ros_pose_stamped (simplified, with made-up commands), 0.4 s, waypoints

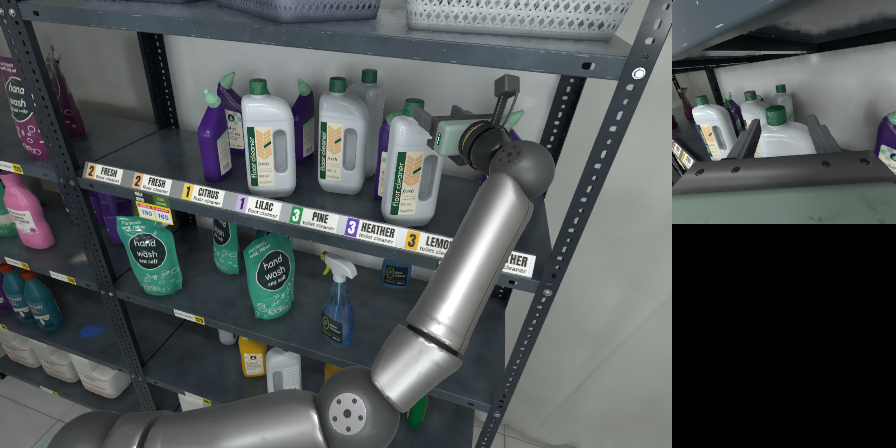R 575 -341 1020, 81 58 2, 58 -81 -2, 62. Base. Camera -143 -399 1240, 80 26 -54, 33 -94 3
pose: {position: {x: 0.5752, y: -0.3411, z: 1.0204}, orientation: {x: -0.670, y: -0.207, z: -0.676, w: 0.226}}
gripper: {position: 0.0618}
base: {forward: 0.0000, left: 0.0000, turn_left: 0.000}

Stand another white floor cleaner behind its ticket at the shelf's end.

pose: {position: {x: 0.5704, y: -0.3355, z: 1.0158}, orientation: {x: -0.664, y: -0.261, z: -0.654, w: 0.251}}
base: {forward: 0.0000, left: 0.0002, turn_left: 0.000}
